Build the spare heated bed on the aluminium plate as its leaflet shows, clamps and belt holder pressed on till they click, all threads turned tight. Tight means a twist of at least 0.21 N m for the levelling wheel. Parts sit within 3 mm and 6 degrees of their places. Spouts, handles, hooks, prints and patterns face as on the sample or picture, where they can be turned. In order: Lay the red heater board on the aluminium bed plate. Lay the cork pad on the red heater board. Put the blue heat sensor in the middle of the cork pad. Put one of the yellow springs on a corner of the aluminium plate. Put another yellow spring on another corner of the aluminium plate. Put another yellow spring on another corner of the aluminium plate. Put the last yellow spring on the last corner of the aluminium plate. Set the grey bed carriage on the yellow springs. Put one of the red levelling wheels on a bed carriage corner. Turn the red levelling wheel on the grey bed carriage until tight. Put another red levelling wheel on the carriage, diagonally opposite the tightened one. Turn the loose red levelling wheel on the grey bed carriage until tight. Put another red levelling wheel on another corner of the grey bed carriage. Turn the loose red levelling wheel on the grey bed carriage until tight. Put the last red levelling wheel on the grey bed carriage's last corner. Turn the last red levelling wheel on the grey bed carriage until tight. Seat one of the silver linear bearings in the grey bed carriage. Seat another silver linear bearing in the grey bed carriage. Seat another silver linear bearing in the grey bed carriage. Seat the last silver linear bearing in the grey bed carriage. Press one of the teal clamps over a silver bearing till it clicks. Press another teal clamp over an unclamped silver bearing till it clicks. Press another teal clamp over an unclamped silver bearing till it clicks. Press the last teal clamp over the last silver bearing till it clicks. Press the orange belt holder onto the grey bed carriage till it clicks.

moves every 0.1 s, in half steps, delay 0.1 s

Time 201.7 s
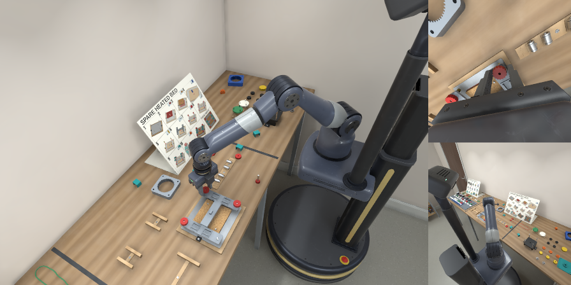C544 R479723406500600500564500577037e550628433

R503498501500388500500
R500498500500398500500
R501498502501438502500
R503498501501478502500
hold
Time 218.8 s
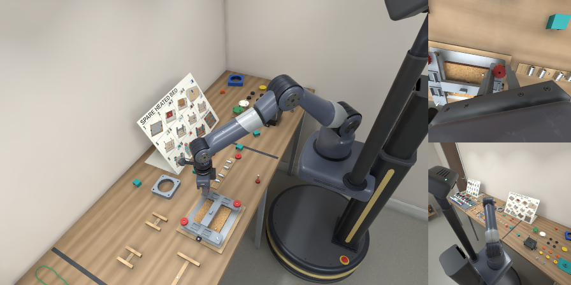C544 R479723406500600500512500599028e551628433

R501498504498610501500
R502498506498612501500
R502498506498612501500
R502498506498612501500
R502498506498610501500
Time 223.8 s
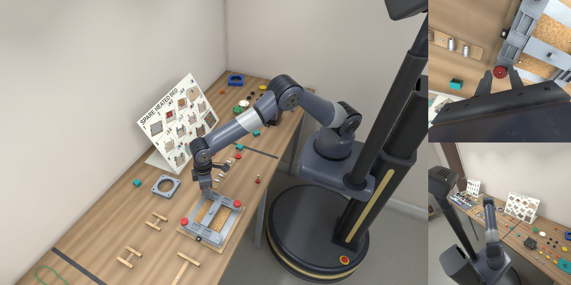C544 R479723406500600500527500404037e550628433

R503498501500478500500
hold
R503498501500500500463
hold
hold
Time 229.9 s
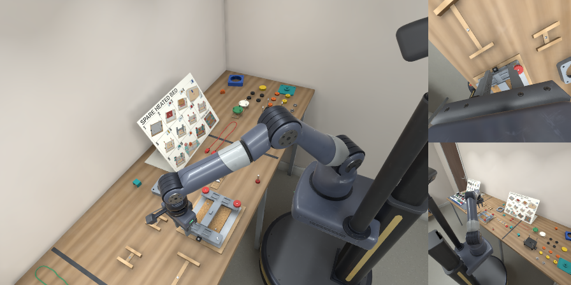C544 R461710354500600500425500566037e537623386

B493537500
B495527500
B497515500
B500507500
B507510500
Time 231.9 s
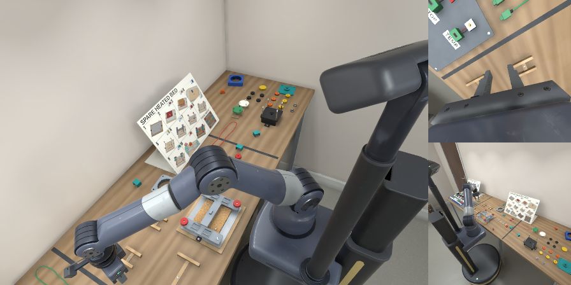C544 R417710321500600500425500566037e492623349

hold
R511498513500494500506
R520500529500486500500
R536500551500476500500
R549500570500468500500
R560500583500462500500
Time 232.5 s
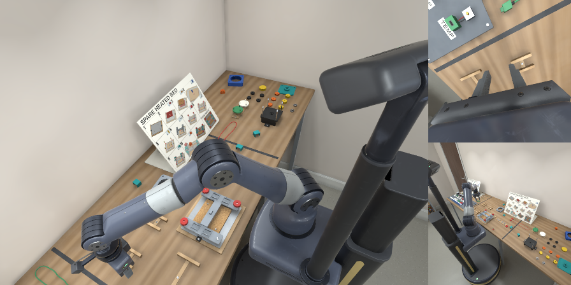C544 R421710327500600500419500558043e495618352

R561502587500458500500
R561502587500458500500
R564502588502458499500
R564502588502458499500
R561502587502458499500
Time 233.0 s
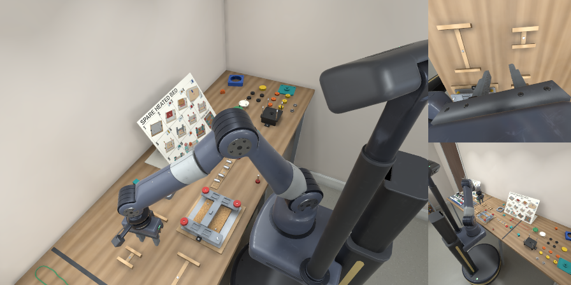C544 R437711350500600500403500523043e507606364

R561502587500458500500
R562502589500458500500
R562502589502458499500
R562502589502458499500
R562504589502458499500
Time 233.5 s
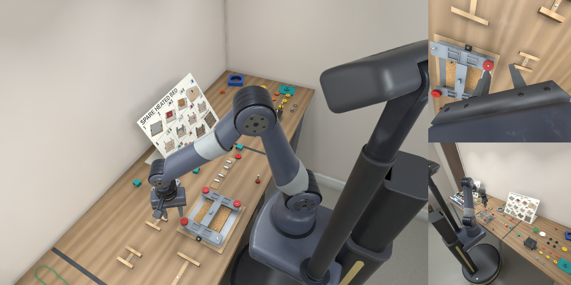C544 R454712374500600499401500484043e519598374

R562504589502458499500
R562502589502456499500
R564502588502456499500
R564502588502458499500
R562502589502458499500
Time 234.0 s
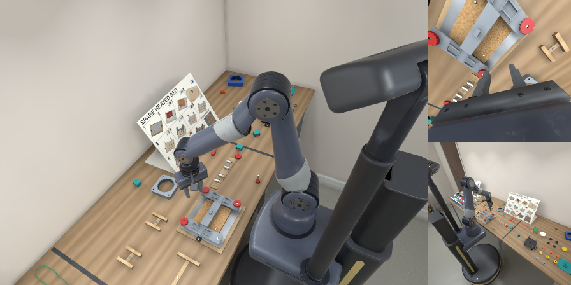C544 R471713398500600500416500447043e529595382

R560502589502458499500
R563504591502456499500
R562504589502456499500
R561502587502458499500
R563502591502458499500
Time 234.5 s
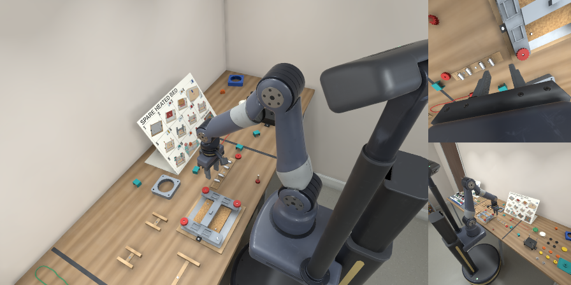C544 R488714421499600499443499418043e536593389

R563504591502456499500
R562504589501456497500
R562504589501458497500
R559510588502460499500
R556518583502462499500
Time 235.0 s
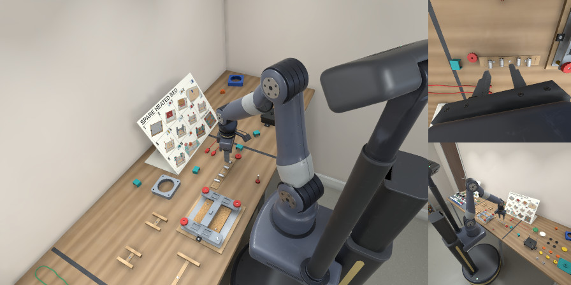C544 R504715445500600499480499402043e540595399

R547528569502468499500
R534538550502476499500
R518542528501486497500
R504536511
R499520503
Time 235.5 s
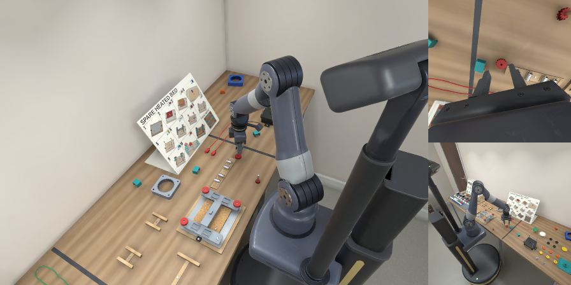C544 R515723461500600499506499400043e539600412

hold
hold
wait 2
R499498498
hold
hold
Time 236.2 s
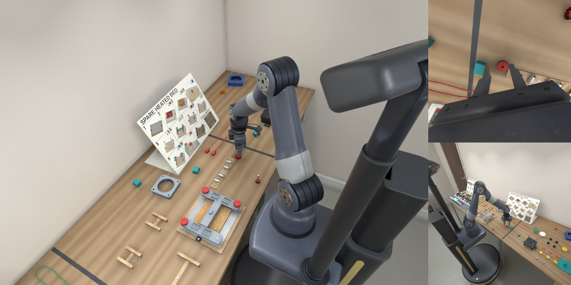C544 R515726461500600500506500400043e538601414

hold
R499510496
R497522492
R497532491
R497534492
R498528494
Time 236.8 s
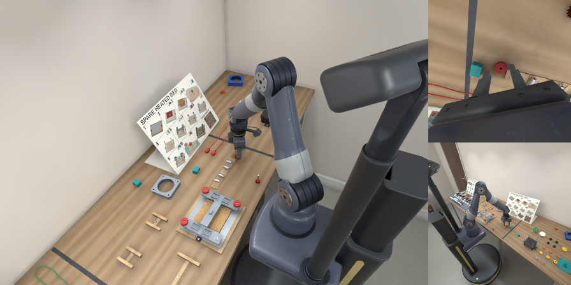C544 R514730460500600500506500400043e537603416

R501518497501500502500
hold
hold
hold
R500500500500500500460
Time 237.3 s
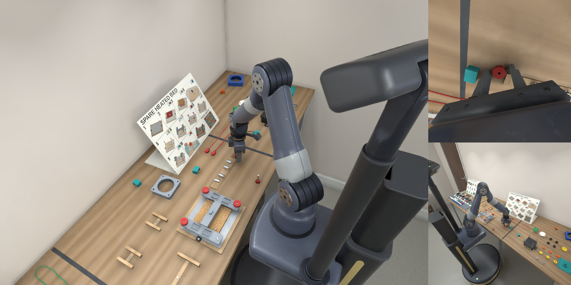C544 R514734459500600500506500400043e535604418

R500500500500500500460
R500500500500500500461
hold
hold
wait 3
R499482503
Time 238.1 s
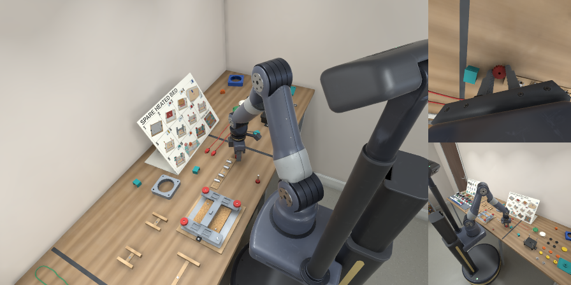C544 R514734459500600499506499400028e535604418

R500460500
R497432492502494499500
R498418482500484500500
R492426456500464500500
R484446427500442500500
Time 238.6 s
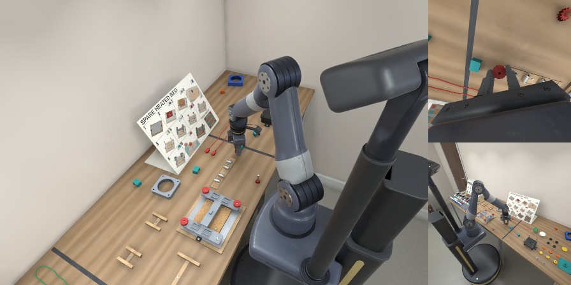C544 R514722457500600500511500401028e540598409

R479472406499424498500
R478490398500414500500
R476498392500410500500
R476500392498410501500
R476500392498410501500
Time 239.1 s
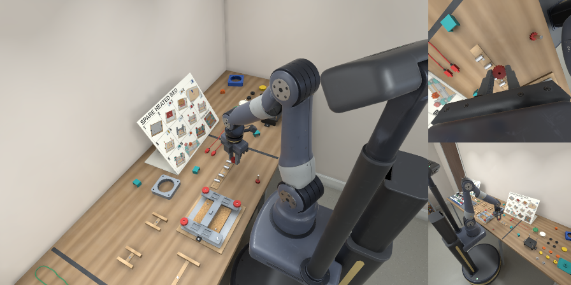C544 R508714433500600501573501432028e544592390

R476500392500410500500
R475500390500408500500
R476502392498408501500
R476502392497410499500
R473500391498410501500
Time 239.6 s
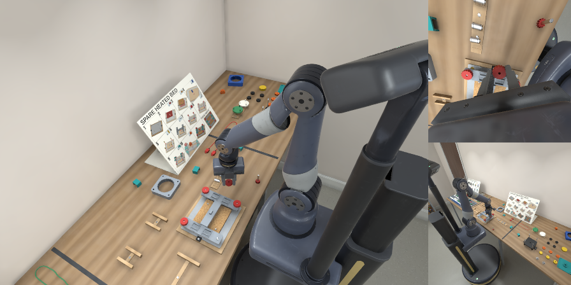C544 R502714403500600501599500512028e549590378

R473500391498410501500
R476500392498410501500
R476500392498410501500
R474502393498412501500
R477508400498418501500
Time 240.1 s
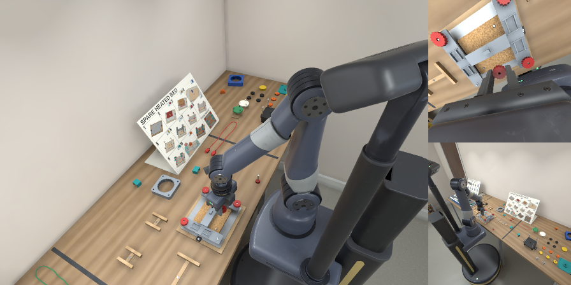C544 R495714374500600501556499583028e549590374

R479514414498428501500
R486520441498452501500
R492524469500474500500
R496516489
R499506498
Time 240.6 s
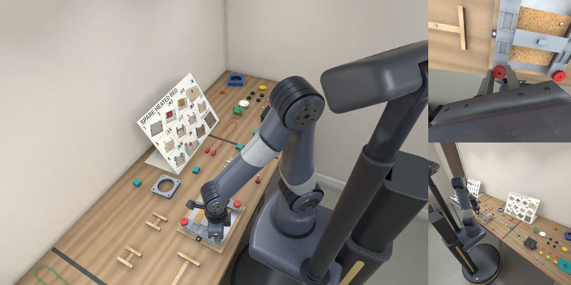C544 R491718355500600501504499600028e539591368

R501500502498500501500
hold
hold
R501504502499500498500
R503508501
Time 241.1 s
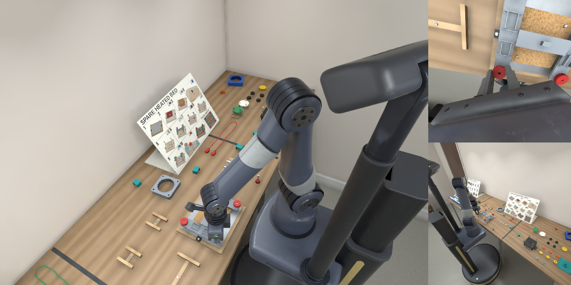C544 R491719355499600500503500600028e538592368

R503508501
R503508501
R501510502
R500510500
R500508500
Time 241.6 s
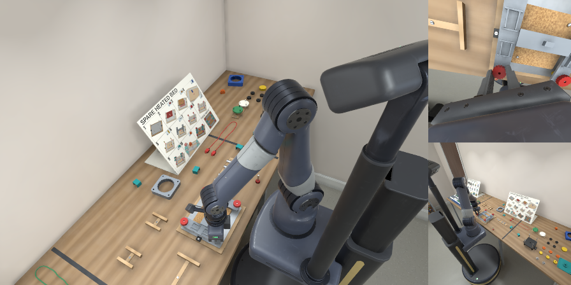C544 R491722355500600500503500600028e536592367

R501506502
hold
R500502500
hold
hold
R500502500500546500500
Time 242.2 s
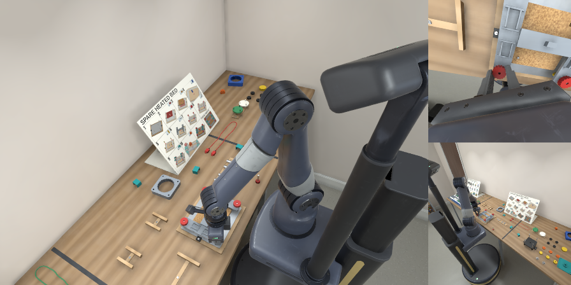C544 R491723355500600500503500600028e534593367

R500502500500592500500
R501502502498608501500
R501502502498608501500
R501502502497608499500
R501502502497610499500
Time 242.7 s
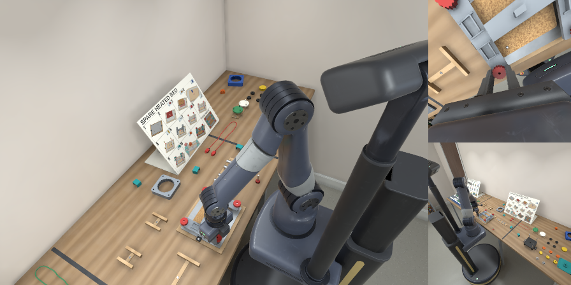C544 R491723355500600500576500564028e534593367

R501502502498610501500
R501502502498610501500
R501502502498610501500
R501502502498610501500
R503502501498610501500
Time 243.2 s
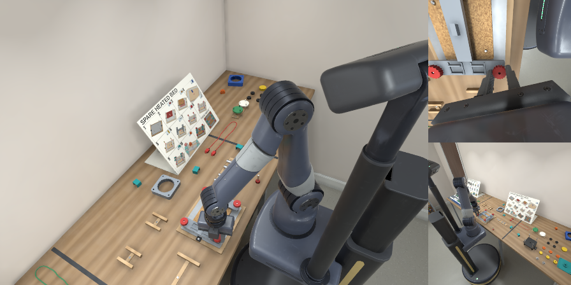C544 R491723355500600500595500469028e534593367

R503502501498610501500
R503502501498610501500
R503502501498610501500
R503502501498610501500
R503502501498610501500
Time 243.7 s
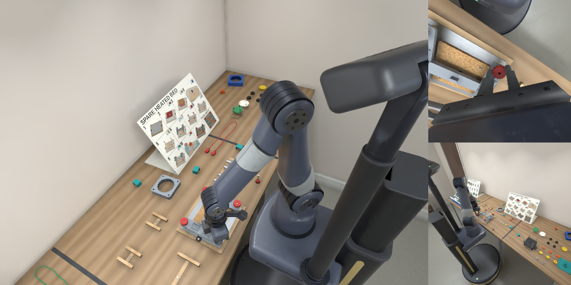C544 R490723355499600500522501403028e535593367

R503502501497610499500
R503502501497610499500
R502502499498610501500
R502502499498610501500
R502502499496610501500
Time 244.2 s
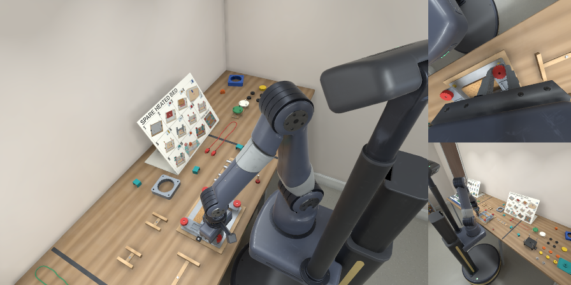C544 R491723355500600502429501430028e534593367

R502500499496610501500
R502500499496612501500
R502500499498612501500
R502500499498610501500
R502500499498610501500
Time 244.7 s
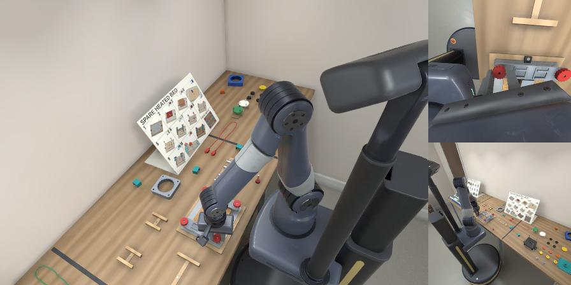C544 R491723355501600501403501525028e534593367

R502500499498610501500
R500500500499604503500
R500500500499564503500
hold
hold
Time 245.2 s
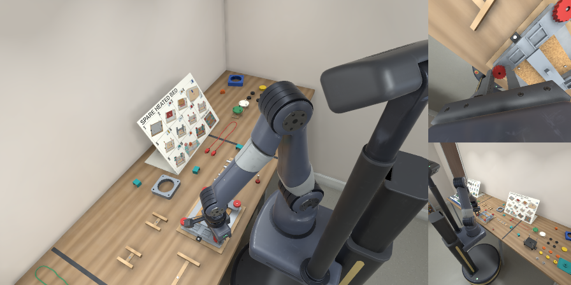C544 R491723355501600500450500586028e534593367

hold
R500500500500500500510
R500500500500500500509
hold
hold
R503500501499476503500
